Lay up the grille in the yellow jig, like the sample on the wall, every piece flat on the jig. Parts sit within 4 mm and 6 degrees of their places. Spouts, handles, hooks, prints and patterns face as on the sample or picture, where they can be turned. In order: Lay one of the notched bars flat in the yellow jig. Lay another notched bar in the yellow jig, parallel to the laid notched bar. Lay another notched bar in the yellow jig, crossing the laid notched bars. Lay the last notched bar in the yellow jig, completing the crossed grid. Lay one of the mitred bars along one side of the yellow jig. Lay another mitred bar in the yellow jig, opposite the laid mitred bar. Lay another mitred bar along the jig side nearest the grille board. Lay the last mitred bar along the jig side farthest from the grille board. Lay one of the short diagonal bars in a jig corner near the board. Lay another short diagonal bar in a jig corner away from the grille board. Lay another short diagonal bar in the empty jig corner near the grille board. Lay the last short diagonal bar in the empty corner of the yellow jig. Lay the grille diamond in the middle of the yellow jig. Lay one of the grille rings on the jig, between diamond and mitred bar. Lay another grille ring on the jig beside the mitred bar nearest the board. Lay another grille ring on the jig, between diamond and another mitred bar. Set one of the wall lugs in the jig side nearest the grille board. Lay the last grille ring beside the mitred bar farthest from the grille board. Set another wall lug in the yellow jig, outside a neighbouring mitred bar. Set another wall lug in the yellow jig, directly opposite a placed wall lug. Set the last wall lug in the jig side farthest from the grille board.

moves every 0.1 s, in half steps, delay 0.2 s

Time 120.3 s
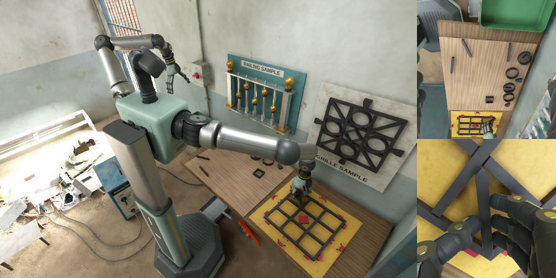C539 R599757425499600493401500512007t500486644i523511646m500511646r477511647e556638391 L438644569517598494574491567126t500576645i523426647m500426647r477426647e352567549

R497504501
R498502503
R497502505
R498504503
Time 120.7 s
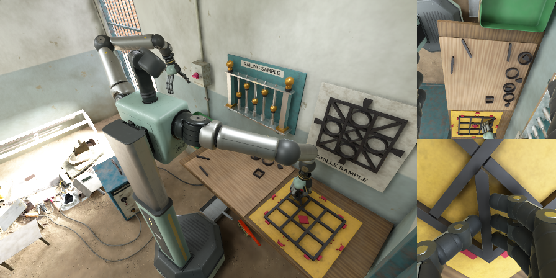C539 R599758425499600494401500511007t500486644i523511646m500511646r477511646e556638392 L438644569517598494574491567126t500576645i523426647m500426647r477426647e352567549

R497506501503500499500
R497506498506500499500
R497506498508500498500
R498506496508500498500
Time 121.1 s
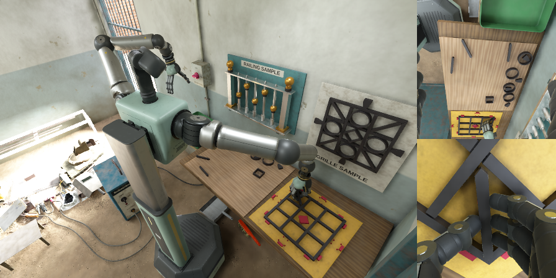C539 R599759426499600494401500511007t500486644i523511646m500511646r477511646e556639392 L438644569517598494574491567126t500576645i523426647m500426647r477426647e352567549

hold
R498500499
R497498501
hold
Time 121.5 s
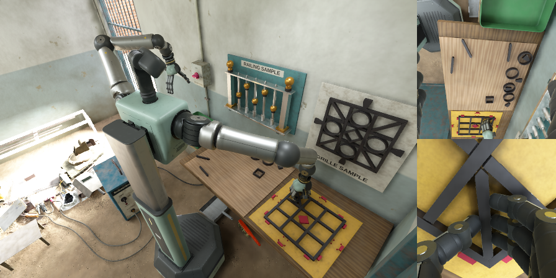C539 R599761425500600499401500511007t500486644i523511646m500511646r477511646e555639390 L438644569517598494574491567126t500576645i523426647m500426647r477426647e352567549

hold
Rt500506498i500497499m500497499r500496499
R497494501t500499500i500499500m500499500r500499500
R497490501i500501500m500501500r500501500
R497484501
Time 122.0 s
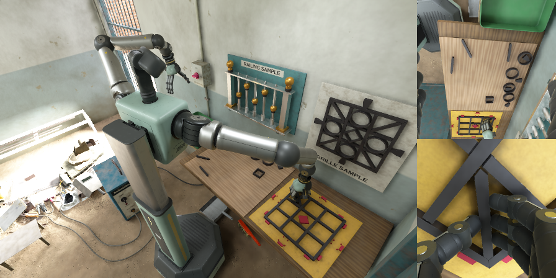C539 R599761426500600499401500511008t500486644i523511646m500511646r477511646e555639390 L438644569517598494574491567126t500576645i523426647m500426647r477426647e352567549

R497474498t500500499i500501500m500501500r500501500
R496466502500498500500t500499500i500502500m500502500r500502500
R484460518500496500500t500498500i500504500m500504500r500504500
R469460539500492500500
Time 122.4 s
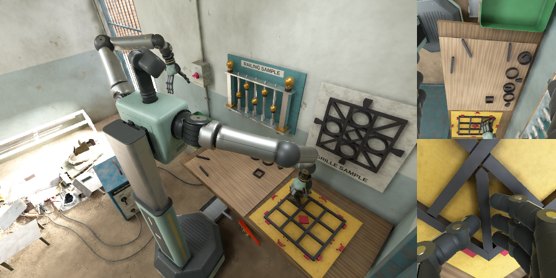C539 R599757426500600499401500511010t500485644i523512646m500512646r477512646e555638389 L438644569517598494574491567126t500576645i523426647m500426647r477426647e352567549

R450464565500488500500i500503500m500503500r500503500
R434472584500484500500t500498500
R424482599500480500500e515498537
R422490602500480500500m500501500e518504554
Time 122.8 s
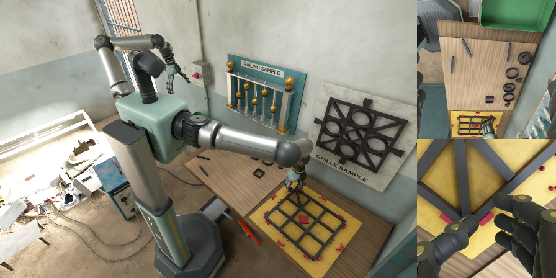C539 R591750436500600499400500503015t500483644i523516646m500516646r477516646e554636387 L438644569517598494574491567126t500576645i523426647m500426647r477426647e352567549

R422494602500480500500r500501500e519506564
R422498602500480500500
R422498602500480500500
R422496600500480500500
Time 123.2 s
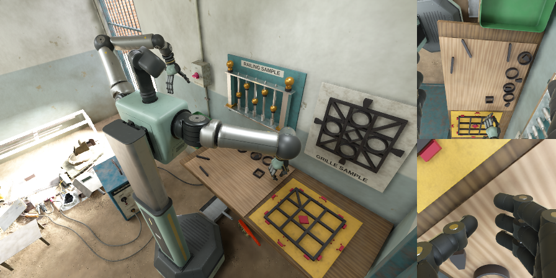C539 R575748458500600499401500488018t500481644i523516646m500517646r477517646e558636397 L438644569517598494574491567126t500576645i523426647m500426647r477426647e352567549

R422498600500480500500
R423498601500480500500
R423498605500478500500e497510611
R422498602500478500500
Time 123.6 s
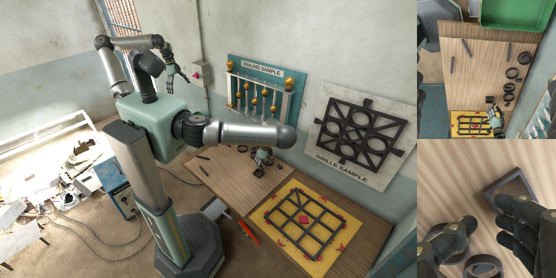C539 R559748481500600499404500473018t500481644i523516646m500517646r477517646e560639414 L438644569517598494574491567126t500576645i523426647m500426647r477426647e352567549

R423496601500480500500
R422498602500480500500
R424498599500480500500
R423498601500480500500
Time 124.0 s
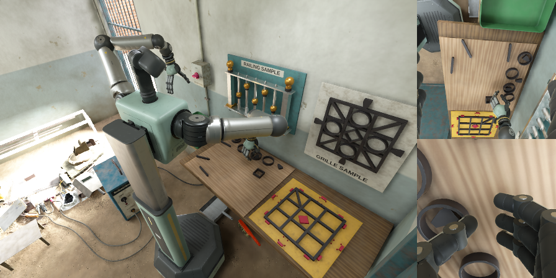C539 R543748503501600499409500458018t500481644i523516646m500517646r477517646e558642437 L438645569517598494574491567126t500576645i523426647m500426647r477426647e352567549

R423498601500480500500e448504611
R422498602500480500500
R426498600500480500500
R424502599502480501500
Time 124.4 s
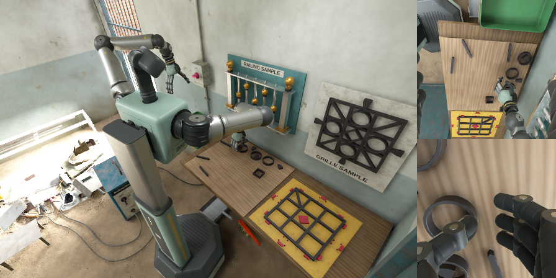C539 R526748526500600499416500445018t500481644i523516646m500517646r477517646e549644461 L438645569517598494574491567126t500576645i523426647m500426647r477426647e351567549

R432506590503482499500
R442510575501484498500
R456512555500488500500
R471514539502492501500
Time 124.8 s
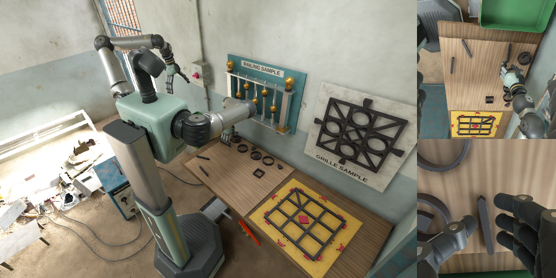C539 R511749547501600499425500434018t500481644i523516646m500517646r477517646e533645482 L438645569518598494574491567126t500576645i523426647m500426647r477426647e351567549

R487516518503496499500
R498516503
R502510497
hold
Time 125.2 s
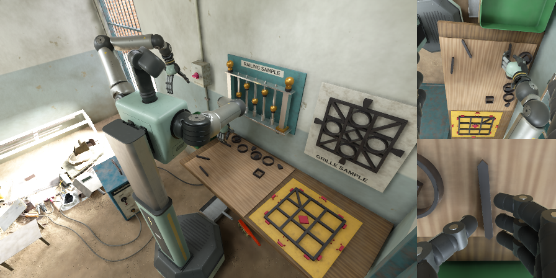C539 R506753554501600499429500430018t500481644i523516646m500517646r477517646e521648490 L438645569518598494574491567126t500576645i523426647m500426647r477426647e351567549

hold
hold
hold
hold
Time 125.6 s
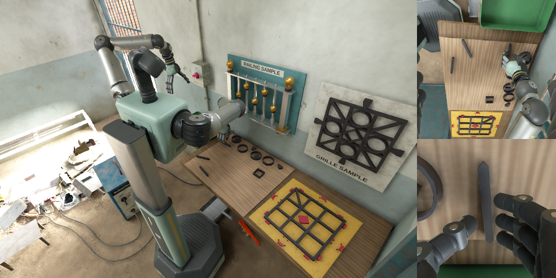C539 R506754554501600499429500430018t500481644i523516646m500517646r477517646e521649490 L438645569518598494574491567126t500576645i523426647m500426647r477426647e351567549

R503498495
hold
hold
R500498496
hold
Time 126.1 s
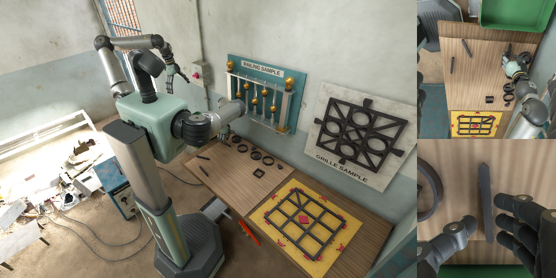C539 R506754554501600499429500430018t500481644i523516646m500517646r477517646e521649490 L438644569518598494574491567126t500576645i523426647m500426647r477426647e351567549

R500500496
R500508496
R499518494
R498522496
R499520497
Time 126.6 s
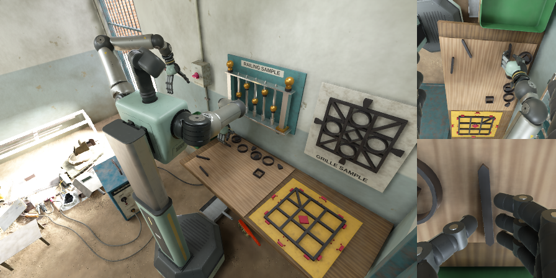C539 R506755554501600499428500430018t500481644i523516646m500517646r477517646e521649490 L438644569518598494574491567126t500576645i523426647m500426647r477426647e351567549

R500516496
R500512496
hold
R499500497
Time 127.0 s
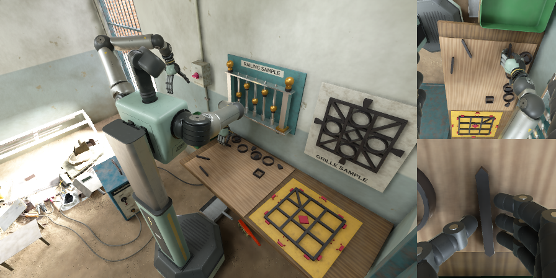C539 R506760554501600499429500430018t500481644i523516646m500517646r477517646e519652490 L438645569518598494574491567126t500576645i523426647m500426647r477426647e351567549

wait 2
Ri500499500m500499500r500499500
R502500497t500504500i500496500m500495500r500496500
hold
Ri500496500r500496500
R499500497t500504500i500495500m500495500r500495500
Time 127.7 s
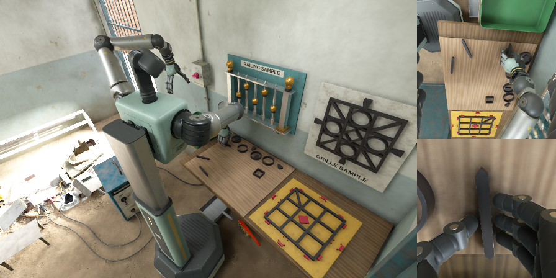C539 R506760554501600499429500430015t500483644i523515646m500515646r477515646e519652490 L438644569518598494574491567126t500576645i523426647m500426647r477426647e351567549

hold
Rt500499500i500495500m500495500r500495500
Rt500503499i500499499m500499499r500499499
Rt500508496i500497498m500497498r500497498
Rt500514494i500496497m500495497r500496497
R500492496t500514494i500494498r500494498
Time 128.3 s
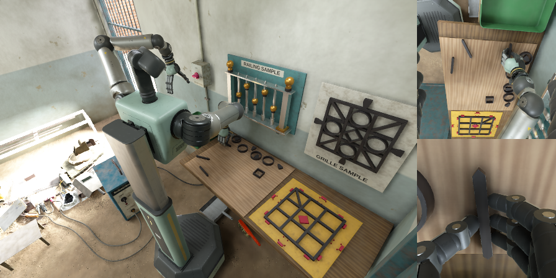C539 R506760554501600499429500430009t500484645i523511647m500511647r477511647e519652490 L438644569518598494574491567126t500576645i523426647m500426647r477426647e352567549

R500482496i500494498m500494498
R501470498500500500500t500512495r500494498
R501464494
R512462477500498500500
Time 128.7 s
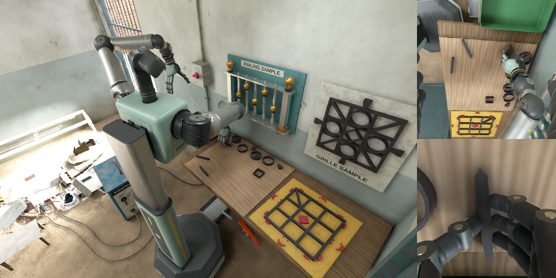C539 R506758554501600499429500430007t500486644i523511646m500511646r477511646e520652490 L438645569518598494574491567126t500576645i523426647m500426647r477426647e351567549

R529464457500494500500
R549470432500492500500
R564480412499490502500e579476434
R570488402499490502500e577476425
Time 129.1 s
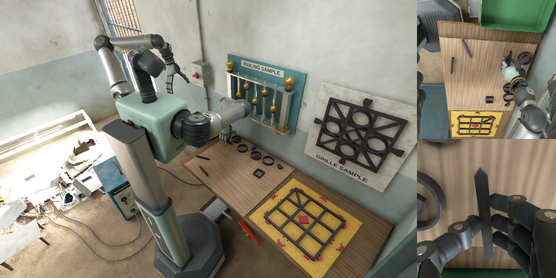C539 R510751548501600499431500428007t500486644i523511646m500511646r477511646e527647486 L437645569518598493574491567126t500576645i523426647m500426647r477426647e351567549

R571492401498488499500
R571496401498488499500
R572498399500488500500
R572498399500488500500
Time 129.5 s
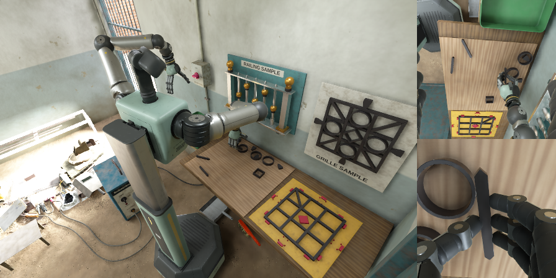C539 R525749528501600499437500423007t500486644i523511646m500511646r477511646e544642469 L438644569518598494574491567126t500576645i523426647m500426647r477426647e351567549

R574498400498488499500
R574498400498488499500
R573498402500490500500
R570498402500490500500e521480409
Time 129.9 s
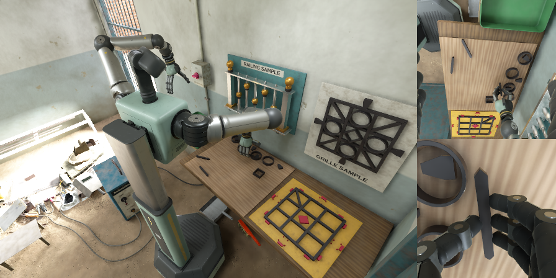C539 R541749506502600498444499417007t500486644i523511646m500511646r477511646e556639448 L438644569518598494574491567126t500576645i523426647m500426647r477426647e351567549

R571500401498488499500
R572498403498488499500
R571498401498490499500
R571498401501490498500
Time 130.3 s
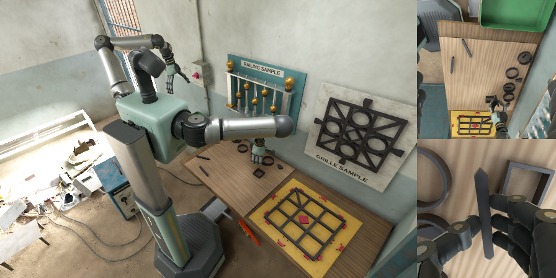C539 R557749485502600498451499413007t500487644i523511646m500511646r477511646e561635427 L438644569518598494574491567126t500576645i523426647m500426647r477426647e351567549

R573498402501488498500
R573498402499488497500
R572498403499488497500e487488433
R570498402499488497500e486488442
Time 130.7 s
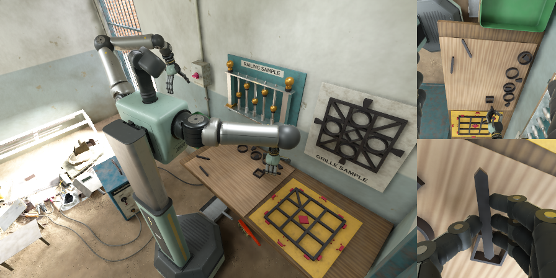C539 R573749463502600498459499409007t500486644i523511646m500511646r477511646e560634407 L438644569518598494574491567126t500576645i523426647m500426647r477426647e351567549

R570498402498488499500
R571498401498488499500
R571498401499488497500t500511496i500493497m500493497r500493497
R571498401499490497500
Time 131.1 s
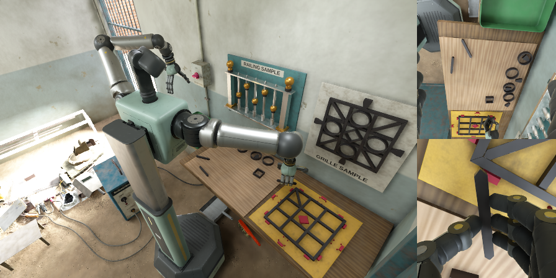C539 R589749442503600497467499406007t500487644i523511646m500511646r477511646e557632394 L438644569518598494574491567126t500576645i523426647m500426647r477426647e352567549

R570498402499490497500
R572496403499488497500
R570498402499488497500
R570500402498488499500
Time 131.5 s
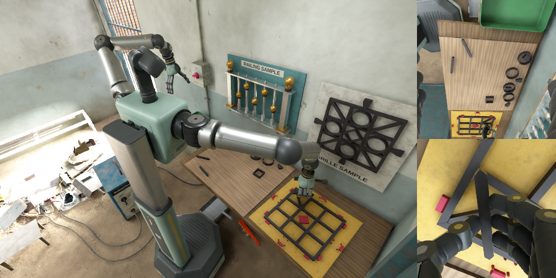C539 R605749420504600497475499403007t500486644i523511646m500511646r477511646e554632386 L438644569518598494574491567126t500576645i523426647m500426647r477426647e352567549

R569502404498488499500
R561506418499490497500
R551508426499492497500
R538512443499494497500
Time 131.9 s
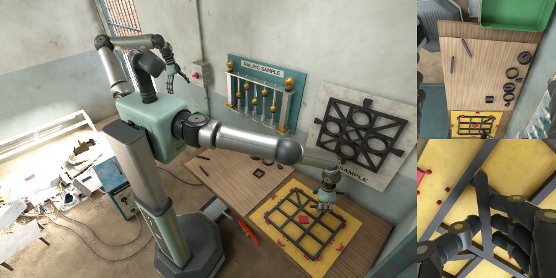C539 R620750400505600497483498401007t500486644i523511646m500511646r477511646e555634388 L438644569518598494574491567126t500576645i523426647m500426647r477426647e352567549

R524516461498496499500
R512518481
R501518494
R497512498
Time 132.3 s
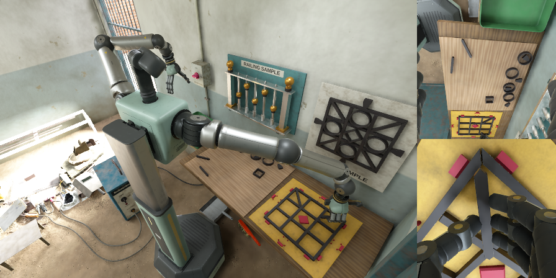C539 R628754389505600497488498401007t500486644i523511646m500511646r477511646e557641396 L438644569518598494574491567126t500576645i523426647m500426647r477426647e352567549

R497502501501500498500
R497496501
hold
hold
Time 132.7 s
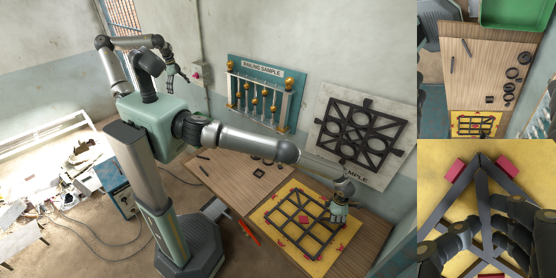C539 R628756389506600498488498401007t500486644i523511646m500511646r477511646e557645398 L438644569517598494574491567126t500576645i523426647m500426647r477426647e351567549

R494496501499500502500
R494498501501500503500
R494500501
R495502497
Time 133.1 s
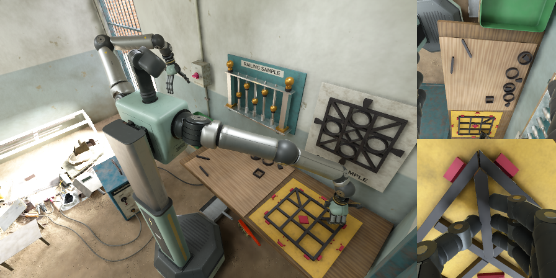C539 R628756389505600498488498401007t500486644i523511646m500511646r477511646e557645398 L438644569517598494574491567126t500576645i523426647m500426647r477426647e352567549

R494504499
R493502500
R492502502
R496504500
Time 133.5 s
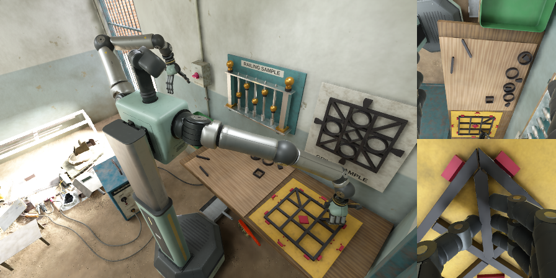C539 R628758389504600498488498401007t500486644i523511646m500511646r477511646e556646399 L438644569517598494574491567126t500576645i523426647m500426647r477426647e352567549

R499508497500502504500
R502508497500500507500
R501506498500500507500
R498504499501500506500e486560538
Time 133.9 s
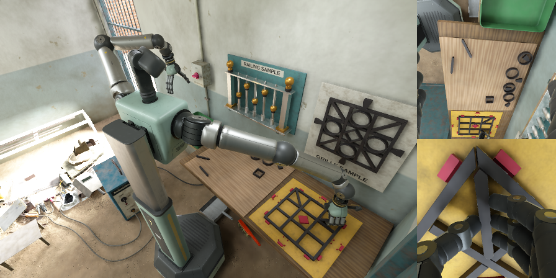C539 R627760389502600498487498401007t500486644i523511646m500511646r477511646e556649401 L438644569518598494574491567126t500576645i523426647m500426647r477426647e352567549

Re488542523
R496498500499500502500
R496496500500500500500
hold
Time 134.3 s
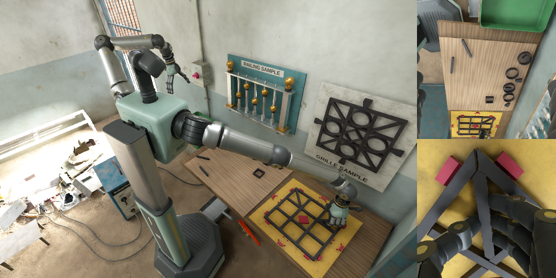C539 R628761389499600499487499401007t500486644i523510646m500511646r477511646e554660408 L438644569517598494574491567126t500576645i523426647m500426647r477426647e352567549

hold
hold
hold
hold
Rt500508497i500496499m500496499r500495498
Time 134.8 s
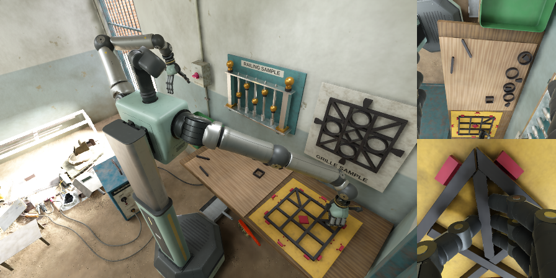C539 R628761389499600499488499401007t500486644i523510646m500511646r477511646e554660408 L438644569517598494574491567126t500576645i523426647m500426647r477426647e352567549

R496494500t500502500i500499500m500499500r500499500
R496490500t500499500i500501500m500501500r500501500
R497482501
R497472501t500499499i500501499m500501499r500501499
R493466500i500501500m500501500r500501500e514456485
R477462514499502497500t500498500i500504500m500504500r500504500e513428449 L496500500
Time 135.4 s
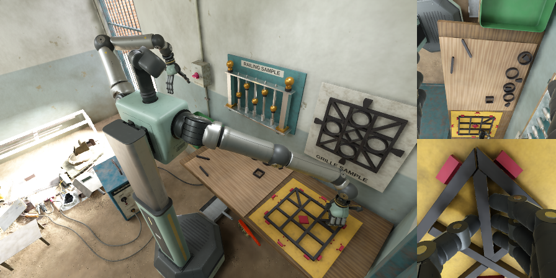C539 R628759389499600499488499401010t500484645i523512646m500512646r477513647e555658408 L438644569517598494574491567126t500576645i523426647m500426647r477426647e352567549

R458460530
R441464546500502500500i500504500
R431472554t500498500m500502500
R423480563502502501500
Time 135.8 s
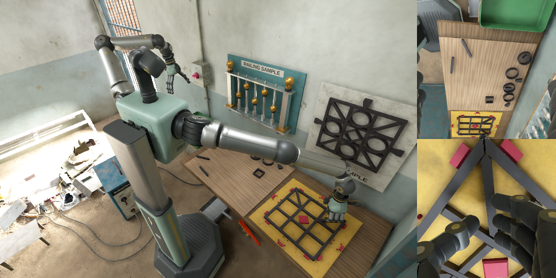C539 R624753392500600498486498401014t500483644i523514646m500515646r477515646e556644397 L438645569517598494574491567126t500576645i523426647m500426647r477426647e352567549

R410486573502504501500
R401492580502506501500
R397496579
R397498579501504503500
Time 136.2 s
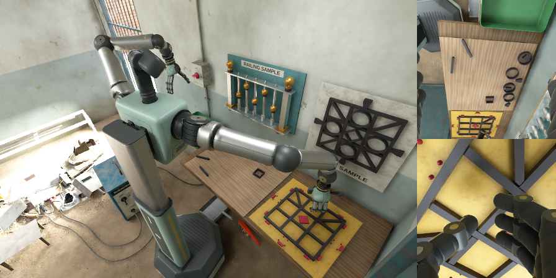C539 R608748405500600498484498401017t500482644i523516646m500516646r477516646e551635380 L438644569517598494574491567126t500576645i523426647m500426647r477426647e352567549

R398498578499506502500
R397498579500506500500
R395500578502504501500
R399498579502504501500
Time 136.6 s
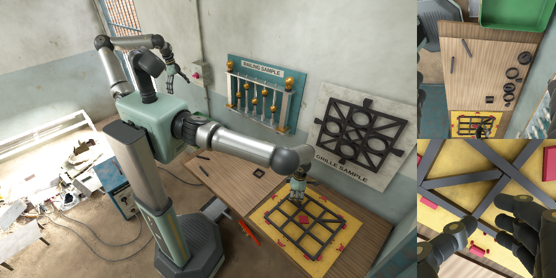C539 R587748422500600498480498402017t500481644i523516646m500517646r477516646e549633376 L438644569517598494574491567126t500576645i523426647m500426647r477426647e352567549

R397498579502506501500
R398498578
R399500576499504502500
R400498577499506502500
